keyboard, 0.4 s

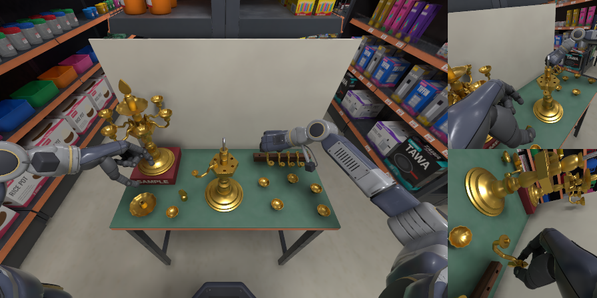R 172 533 489, -1 85 53, -100 0 -3, 1, tips 15 34 124, 16 56 125, 7 44 65, -10 41 57, -21 41 52. L -211 382 273, 52 85 -6, -40 18 -90, 32, tips 15 -14 124, 15 -79 125, 6 -43 74, -10 -40 66, -21 -39 59. Base. Head 0 47. Camera 673, 0 73 68, 100 0 0

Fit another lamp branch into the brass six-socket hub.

R> a57 r57 s84 k2 q2 x1 middle 0 1 -1 ring 0 1 -1
